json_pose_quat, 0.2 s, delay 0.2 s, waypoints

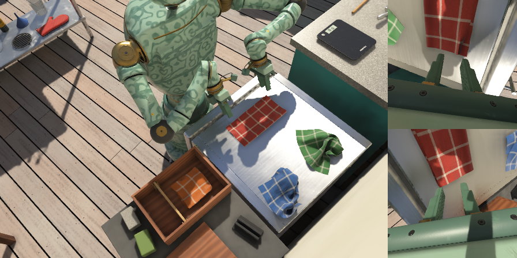R 404 -27 96, 53 1 -85, 84 -10 53, 30. L 412 185 96, 40 0 -92, -91 12 -39, 31. Base. Camera 901 -466 1177, -43 23 -87, 62 77 -10
{"right": {"position": [0.404, -0.027, 0.096], "rotation": [0.182, 0.712, 0.646, 0.207], "gripper": 0.030}, "left": {"position": [0.412, 0.185, 0.096], "rotation": [0.152, -0.649, 0.733, -0.134], "gripper": 0.031}, "base": [0.000, 0.000, 0.000]}

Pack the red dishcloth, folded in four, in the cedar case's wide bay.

{"right": {"position": [0.400, -0.015, 0.104], "rotation": [0.129, 0.823, 0.511, 0.210], "gripper": 0.050}, "left": {"position": [0.450, 0.177, 0.110], "rotation": [0.105, -0.517, 0.846, -0.078], "gripper": 0.051}}
